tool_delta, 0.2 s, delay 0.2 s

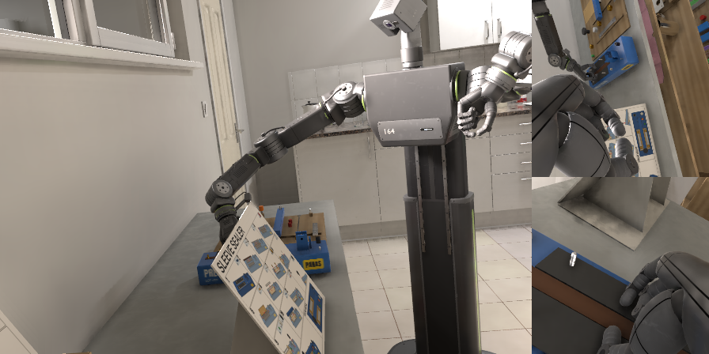R -117 468 1376, 32 95 -3, -2 -2 -100, 13, tips 14 21 91, 14 57 91, 6 37 62, -8 35 54, -18 34 48. L 435 168 1078, -35 82 -46, 56 -21 -80, 0, tips 15 -31 90, 16 -48 92, 5 -37 63, -9 -34 56, -18 -33 50. Base. Camera 535, -2 18 98, 99 13 0

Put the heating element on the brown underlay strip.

R506501482500500500499t500500500m500499499r500499501l501499502 L500500500500500500501t500500500i499500500m500500500r500501500l500500501 B500500500
